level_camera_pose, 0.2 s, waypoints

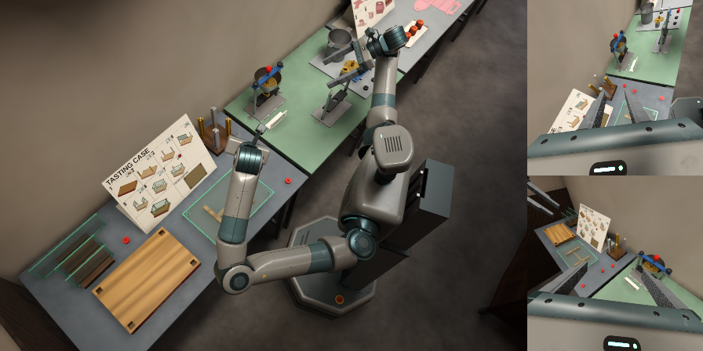R 309 1004 1012, -79 60 -9, -1 13 99, 128. L 3 1012 698, -3 68 74, 96 23 -18, 45. Base. Camera 1437, 5 87 48, 100 -6 0
R577751503421560491499513599128 L501753424497568574596523482045 B500500500

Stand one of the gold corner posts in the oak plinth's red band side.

R577751503421560491499512599128 L496763437507569572594518473045
